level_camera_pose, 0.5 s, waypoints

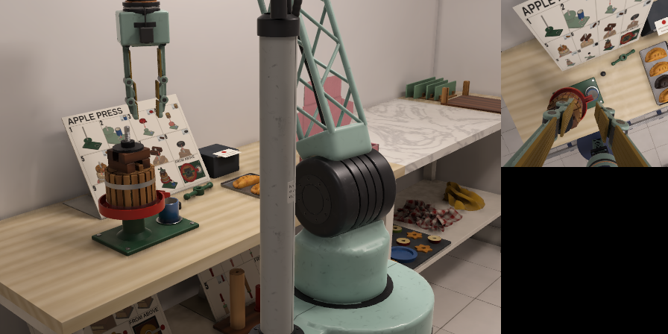R -265 362 1592, 0 100 -1, 95 1 31, 48. Base. Camera 683, 0 31 95, 100 1 0
R434590648500600499595501531048 B500500500

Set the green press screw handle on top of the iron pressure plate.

R451618687500600500598500479048
